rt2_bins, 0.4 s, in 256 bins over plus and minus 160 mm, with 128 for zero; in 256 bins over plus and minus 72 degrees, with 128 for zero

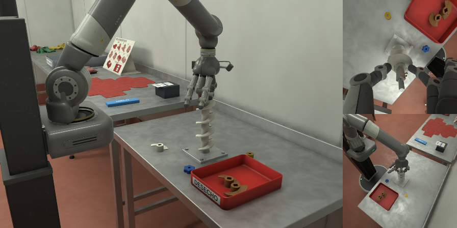R 590 29 241, -4 -3 -100, -86 -50 5, 43, tips 0 -34 176, 30 117 164, 0 32 178, -30 111 167. Camera -141 -956 610, 47 82 -33, 86 -50 -1

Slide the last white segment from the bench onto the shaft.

0 128 128 145 128 128 128 182 128 128 128 128 131 126 128 128 128 128 133 124
